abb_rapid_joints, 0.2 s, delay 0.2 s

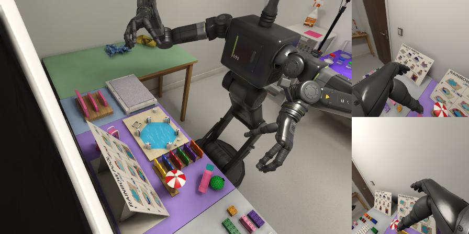R joints 65 37 -25 98 80 -65 50, 534 -110 540, 4 85 -53, 96 11 25, 96, tips 15 -12 123, 21 106 124, 4 106 125, -13 107 122, -28 104 102. L joints 7 90 5 130 50 -71 119, 448 395 401, 59 -33 -74, -50 -86 -1, 96, tips 15 12 123, 21 -106 124, 4 -106 125, -13 -107 122, -28 -104 102. Torso joints 381. Base. Camera 884 550 884, -45 -56 -70, -82 56 8
T_ROB_R: MoveAbsJ [64.6,36.8,-25.1,98.2,80.4,-65.1,49.7], vmax, fine, tool0;
T_ROB_R: g_MoveTo 96.0;
T_ROB_R: Set_thumb [14.9,-12.0,123.1];
T_ROB_R: Set_index [21.1,105.6,124.2];
T_ROB_R: Set_middle [3.9,106.3,125.3];
T_ROB_R: Set_ring [-12.5,106.7,121.6];
T_ROB_R: Set_little [-28.1,104.4,102.2];
T_ROB_L: MoveAbsJ [6.7,89.7,4.9,129.6,50.0,-70.8,119.3], vmax, fine, tool0;
T_ROB_L: g_MoveTo 96.0;
T_ROB_L: Set_thumb [15.1,12.0,123.1];
T_ROB_L: Set_index [21.1,-105.7,124.2];
T_ROB_L: Set_middle [4.0,-106.2,125.3];
T_ROB_L: Set_ring [-12.6,-106.9,121.5];
T_ROB_L: Set_little [-28.2,-104.4,102.2];
Set_torso [380.8];
Set_base [0.0,0.0,0.0];

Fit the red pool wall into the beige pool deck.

T_ROB_R: MoveAbsJ [64.7,36.8,-25.1,98.2,80.4,-65.2,49.7], vmax, fine, tool0;
T_ROB_L: MoveAbsJ [14.9,71.9,-12.1,129.0,45.5,-66.7,98.1], vmax, fine, tool0;
